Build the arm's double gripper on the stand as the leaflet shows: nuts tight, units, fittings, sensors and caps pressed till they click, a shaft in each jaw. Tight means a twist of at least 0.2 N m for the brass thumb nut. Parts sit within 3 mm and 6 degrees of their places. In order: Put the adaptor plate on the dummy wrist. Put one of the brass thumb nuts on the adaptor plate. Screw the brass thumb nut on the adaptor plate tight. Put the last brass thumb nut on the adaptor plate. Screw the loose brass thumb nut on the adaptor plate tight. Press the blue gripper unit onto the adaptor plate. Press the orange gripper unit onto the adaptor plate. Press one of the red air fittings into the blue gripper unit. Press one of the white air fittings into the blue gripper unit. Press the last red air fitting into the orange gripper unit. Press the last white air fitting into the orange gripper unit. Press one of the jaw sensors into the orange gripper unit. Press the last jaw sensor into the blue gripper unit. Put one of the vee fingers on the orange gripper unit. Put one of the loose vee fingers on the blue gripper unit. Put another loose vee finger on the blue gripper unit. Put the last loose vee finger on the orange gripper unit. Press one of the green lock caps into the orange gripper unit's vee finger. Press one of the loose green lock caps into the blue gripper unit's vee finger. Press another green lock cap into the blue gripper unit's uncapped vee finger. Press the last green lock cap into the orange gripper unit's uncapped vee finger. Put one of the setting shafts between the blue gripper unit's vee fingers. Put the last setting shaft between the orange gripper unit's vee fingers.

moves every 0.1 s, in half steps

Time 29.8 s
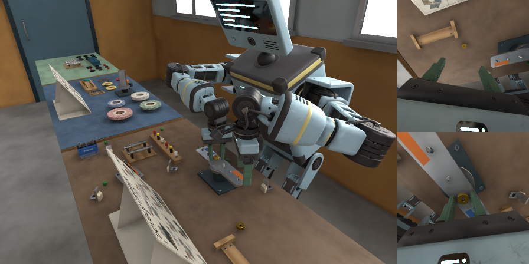C529 R510657481499600500403499475035e470590546 L528625411500600500495500600080e600593398

R500500500500398500500e499502502
R500500500499398498500
R499500498500398500500
R500500500500398500500
R500498500500398500500
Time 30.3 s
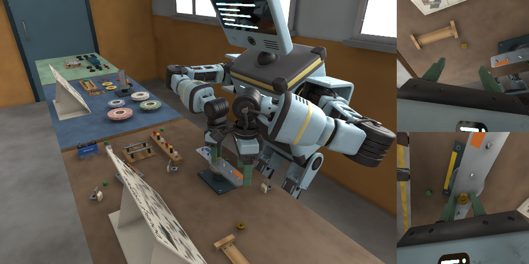C529 R510657481500600499466499406035e470592546 L528625411500600500495500600080e600593398

R500500500500398500500
R500500500500398500500
R500500500500398500500
R500500500500398500500e501498498
R500500500500398500500
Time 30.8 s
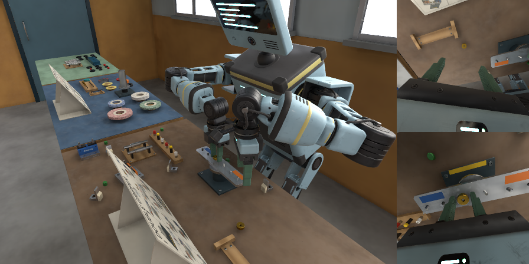C529 R510657481500600499558499418035e469594546 L528625411500600500495500600080e600593398

R500500500500398500500
R500500500500398500500
R500500500500398500500
R500500500500398500500
R500500500500404500500
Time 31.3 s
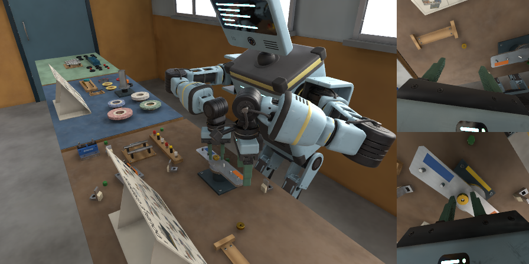C529 R510657481501600499600499502035e469596546 L528625411500600500495500600080e600593398

R500500500500440500500
hold
hold
hold
R500500500500528500465
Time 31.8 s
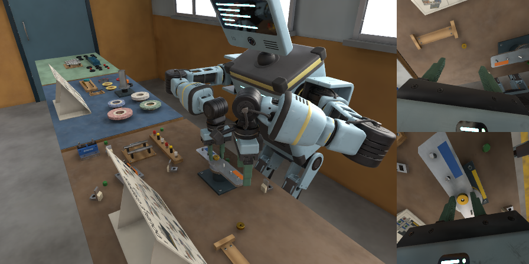C529 R510657481501600500596499528035e469596546 L528625411500600500495500600080e600593398

R500500500500558500500e501492498
R500500500500580500500
R502500499500594500500
R500500500500600500500
R500500500502602499500
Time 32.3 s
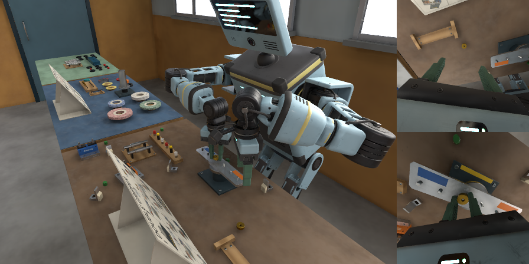C529 R510657481500600499589499454025e469595546 L528625411500600500495500600080e600593398

R500500500502602499500e503488497
R500500500500602500500
R500500500501604502500
R500500500501604502500
R500500500500602500500
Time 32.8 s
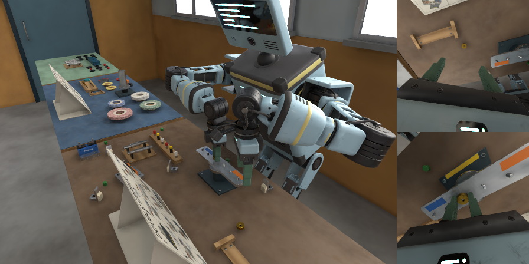C529 R510657481500600499512500401025e470593546 L528625411500600500495500600080e600593398

R500500500500602500500
R500500500500602500500e502488499
R500500500500602500500
R501500502500602500500
R501500502500602500500
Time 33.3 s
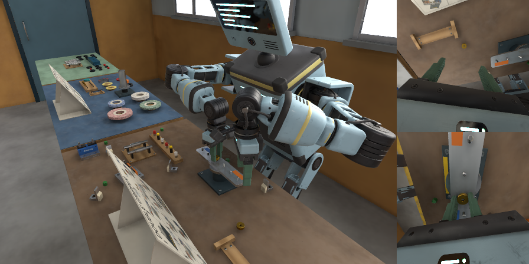C529 R510657481500600500425499434025e470591546 L528625411500600500495500600080e600593398

R501500502500602500500
R501500502500602500500e503490497
R501500502502602499500
R501500502502602499500
R501500502500602500500
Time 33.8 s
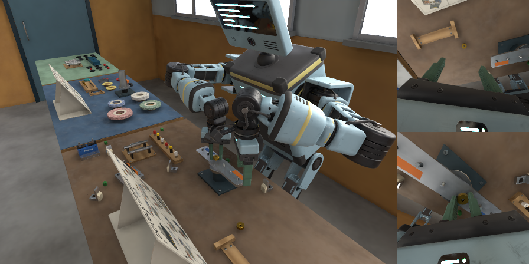C529 R510657481500600500403500524025e470589546 L528625411500600500495500600080e600593398

R501500502500602500500e504484499
R501500502502602499500
R501500502502602499500
R501500502502602499500
R501500502501602502500
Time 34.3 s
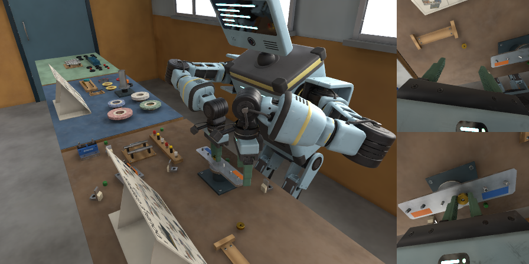C529 R510657481500600500465500594025e471585545 L528625411500600500495500600080e600593398

R502500501501602502500
R502500501502602499500e507482496
R502502501502602499500
R502502501500596500500
R501502502500560500500
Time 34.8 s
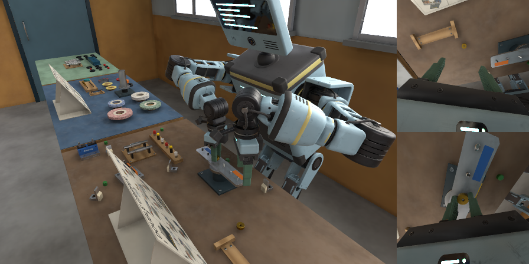C529 R510657481500600500555500583025e473581545 L528625411500600500495500600080e600593398

hold
hold
R502500501502500499500
hold
hold
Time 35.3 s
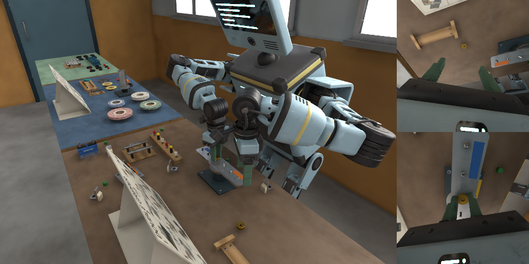C529 R510657481500600500563500578025e473581545 L528625411500600500495500600080e600593398

R502500501499472498514
R502500501499440498510
R500500500502418499500
R498500499502406499500
R499500498500398500500 L500500500
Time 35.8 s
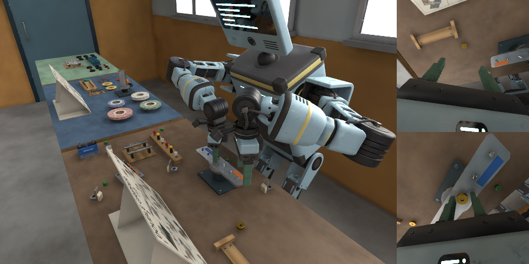C529 R510657481501600501511499599035e472584545 L528625411500600500495500600080e600593398

R500500500498398501500e498506501
R500500500500398500500
R500500500500398500500
R500500500500398500500
R498500501500398500500
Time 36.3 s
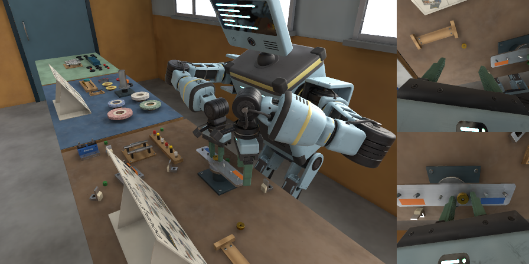C529 R510657481499600501425499566035e471587545 L528624411500600500495500600080e600593398

R500500500499398498500
R500500500500398500500
R500500500500398500500e500502500
R500502500500398500500
R500500500500398500500
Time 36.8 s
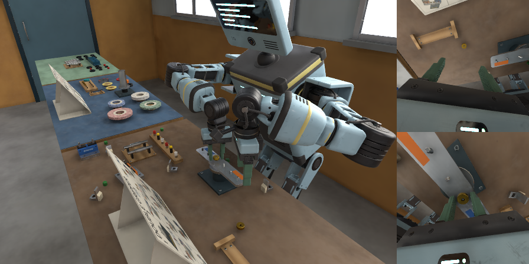C529 R510657481499600500403499475035e470589545 L528624411500600500495500600080e600593398

R500500500499398498500
R500500500499398498500
R500500500500398500500
R500500500500398500500
R500500500500398500500e500502500
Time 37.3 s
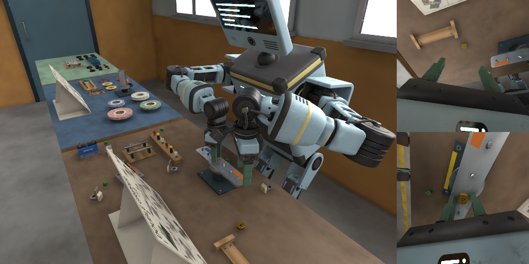C529 R510657481500600500466500406035e470593546 L528624411500600500495500600080e600593398

R500500500500398500500
R500500500500398500500
R500502500500398500500
R500500500500398500500
R500500500500398500500
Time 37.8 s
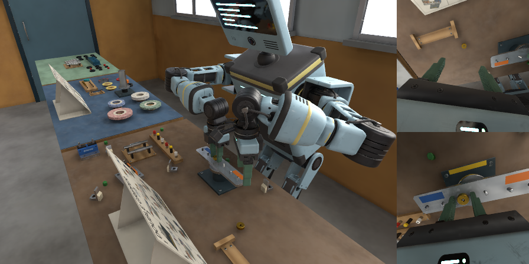C529 R510657481500600499558500419035e469594546 L528625411500600500495500600080e600593398

R500500500500398500500e500500500
R500500500500398500500
R502500499500398500500
R500500500500398500500
R500500500500404500500
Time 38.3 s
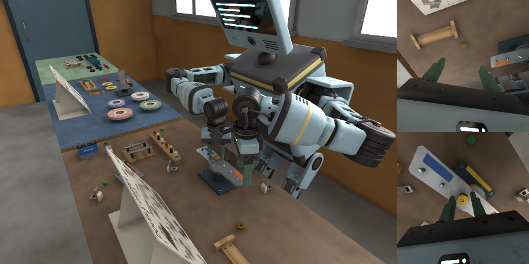C529 R510657481500600499600500502035e469596546 L528624411500600500495500600080e600593398

R500500500500442500500
R500500500500480500500
hold
hold
R500500500500528500465
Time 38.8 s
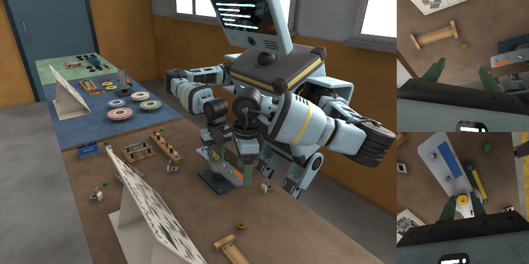C529 R510657481501600500596500528035e469596546 L528624411500600500495500600080e600593398

R500500500500558500500
R500500500500580500500e501492498
R502500499500596500500
R500500500500602500500
R500500500500602500500
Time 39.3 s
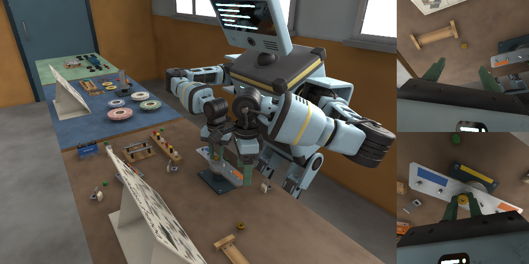C529 R510657481500600499589499454025e469595546 L528624411500600500495500600080e600593398

R500500500500602500500e502490499
R500500500500602500500
R500500500500602500500
R500500500500602500500
R500500500500602500500e502488499
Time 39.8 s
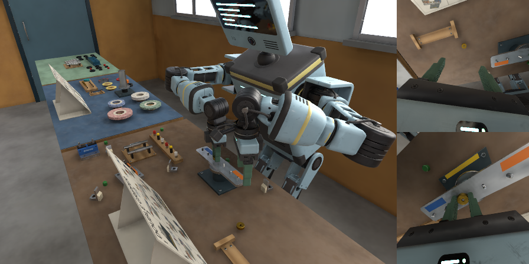C529 R510657481500600499512499401025e469594546 L528625411500600500495500600080e600593398

R500500500500602500500
R500500500500602500500
R500500500500602500500
R501500502500602500500
R501500502500602500500
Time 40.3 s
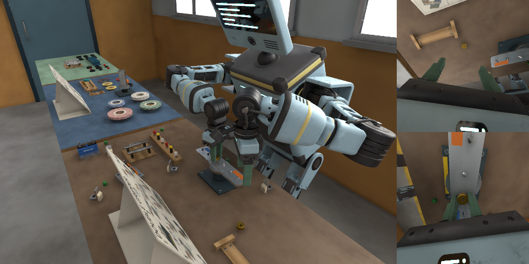C529 R510657481499600500425499433025e470591546 L528625411500600500495500600080e600593398

R501500502500602500500e502486499
R501500502500602500500
R501500502500602500500
R501500502500602500500
R501500502500602500500
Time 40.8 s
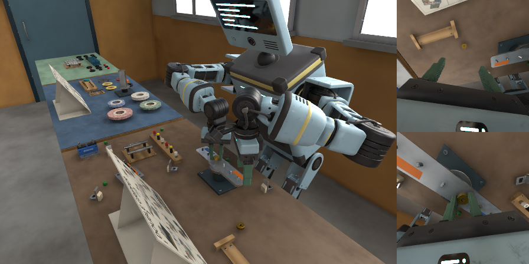C529 R510657481499600500403500523025e470589545 L528624411500600500495500600080e600593398

R501500502500604500500e504484499
R501500502502602499500
R501500502502602499500
R501500502500602500500
R501500502500602500500
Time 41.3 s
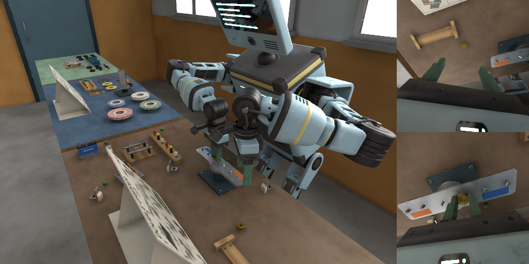C529 R510657481500600500465500594025e471586545 L528625411500600500495500600080e600593398

R502500501500602500500
R502500501500602500500e506480498
R502500501502602499500
R502500501502596499500
R502500501500560500500
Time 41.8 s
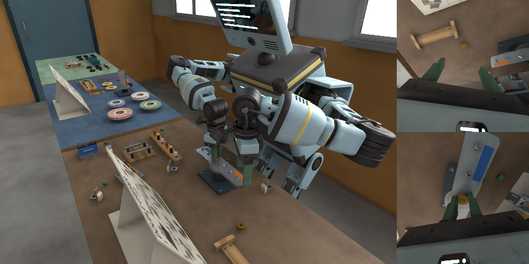C529 R510657481500600500555500583025e472582545 L528625411500600500495500600080e600593398

hold
hold
hold
R502500501502472499514
R502500501502442499510
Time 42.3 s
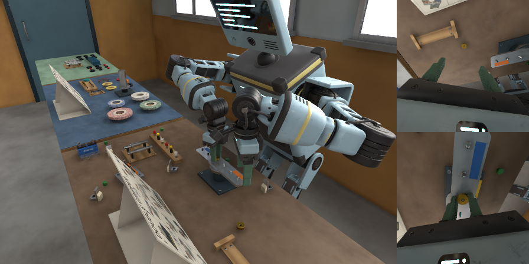C529 R510657481500600500557499582032e473582545 L528624411500600500495500600080e600593398

R500500500500418500500
R498500499500404500500
R498500499500398500500
R500500500500398500500
R500500500499398498500
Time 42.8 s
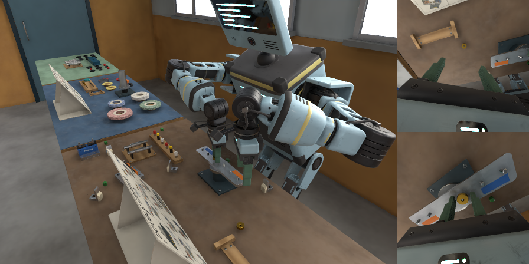C529 R510657481500600501473499596035e471586545 L528624411500600500495500600080e600593398

R500500500499398498500e497506503
R500500500500398500500
R500500500498398501500
R500500500500398500500
R500500500500398500500
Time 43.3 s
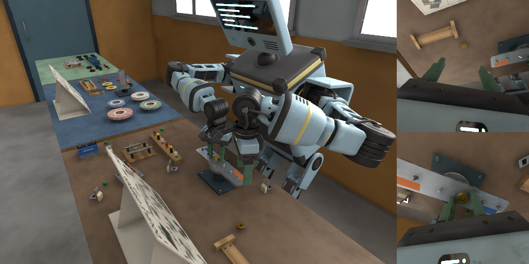C529 R510657481499600501405499532035e471589545 L528624411500600500495500600080e600593398

R500500500500398500500
R500500500500398500500
R500500500500398500500e499502502
R500500500499400498500
R500500500499398498500
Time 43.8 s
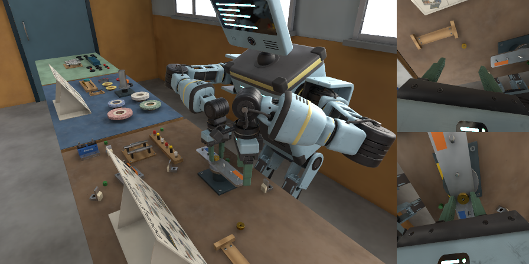C529 R510657481499600500420499440035e470591546 L528624411500600500495500600080e600593398

R500502500500398500500
R500500500500398500500
R500500500500398500500
R500500500500398500500
R500500500500398500500e500500500
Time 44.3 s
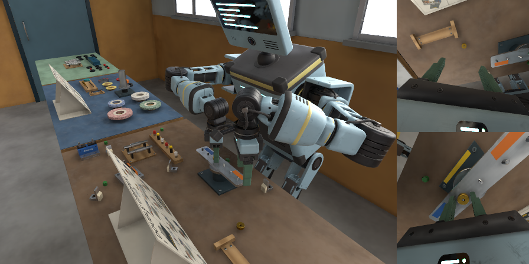C529 R510658481500600499504499400035e469594546 L528624411500600500495500600080e600593398

R499500498500398500500
R499500498500398500500
R500500500500398500500
R500500500500398500500
R501500502500398500500
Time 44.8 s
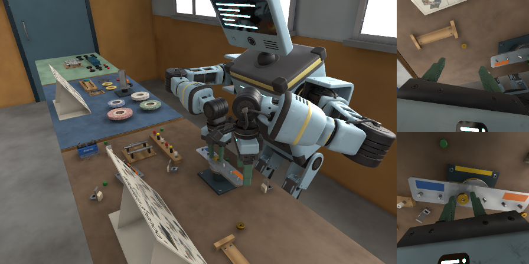C529 R510657481500600499585500447035e469595546 L528624411500600500495500600080e600593398

R502500499500398500500
R500500500500398500500e501498498
R500500500500406500500
R500500500500440500500
hold
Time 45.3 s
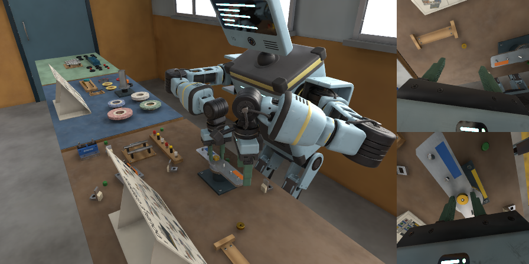C529 R510658481501600500596500527035e469596546 L528624411500600500495500600080e600593398

hold
hold
R500500500500528500465
R500500500500558500500
R500500500500580500500
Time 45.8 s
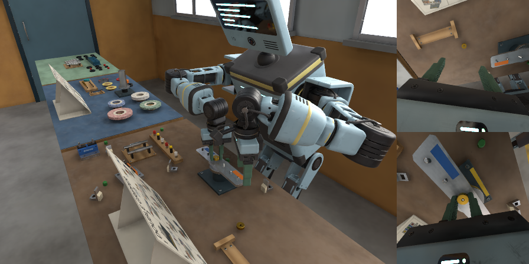C529 R510658481500600500600500507025e469596546 L528624411500600500495500600080e600593398

R501500502500594500500
R501500502500602500500
R501500502500602500500e502488499
R501500502500602500500
R501500502500602500500
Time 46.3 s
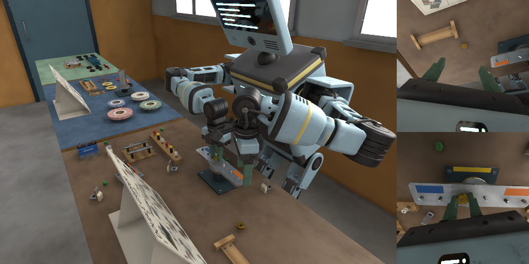C529 R510658481500600499565499424025e469594546 L528624411500600500495500600080e600593398

R501500502500602500500
R501500502500602500500
R500500500500602500500
R500500500500602500500e503486497
R500500500500604500500
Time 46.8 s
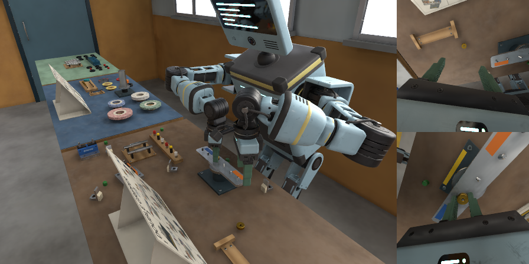C529 R510658481499600499474499403025e470592546 L528625411500600500495500600080e600593398

R501500502500602500500
R501500502500602500500
R500500500500602500500
R500500500500602500500
R500500500500602500500e502488499
